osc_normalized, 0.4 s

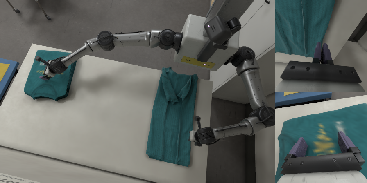R 375 -973 77, 11 -79 -60, -99 -14 0, 92. L 564 59 102, 0 0 -100, -8 100 0, 6. Base. Camera 733 -280 1138, -33 -5 -94, -25 97 3

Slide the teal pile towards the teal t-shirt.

[-0.002, 0.030, 0.000, 0.000, 0.000, 0.000, -0.96, 0.000, 0.000, 0.000, 0.000, 0.000, 0.000, 0.83, 0.000, 0.000, 0.000]
